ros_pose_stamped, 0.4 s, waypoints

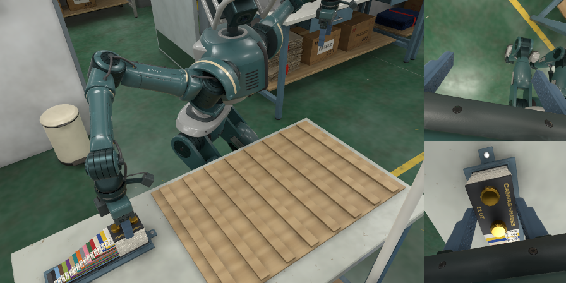R 42 -675 888, 0 -2 -100, 87 -49 0, 55. L 273 360 1013, 1 1 -100, 1 -100 -1, 110. Base. Camera 518 -1000 1570, -40 66 -63, 88 47 -6
right_pose: {position: {x: 0.0425, y: -0.6753, z: 0.8882}, orientation: {x: 0.863, y: 0.505, z: -0.006, w: 0.007}}
right_gripper: {position: 0.0551}
left_pose: {position: {x: 0.2733, y: 0.3600, z: 1.0135}, orientation: {x: -1.000, y: -0.004, z: -0.003, w: 0.003}}
left_gripper: {position: 0.1100}
base: {forward: 0.0000, left: 0.0000, turn_left: 0.000}

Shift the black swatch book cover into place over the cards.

right_pose: {position: {x: 0.0406, y: -0.6751, z: 0.8842}, orientation: {x: 0.858, y: 0.514, z: -0.011, w: 0.003}}
right_gripper: {position: 0.0497}
left_pose: {position: {x: 0.2737, y: 0.3592, z: 1.0136}, orientation: {x: -1.000, y: 0.000, z: 0.000, w: 0.000}}
base: {forward: 0.0000, left: -0.0001, turn_left: 0.000}
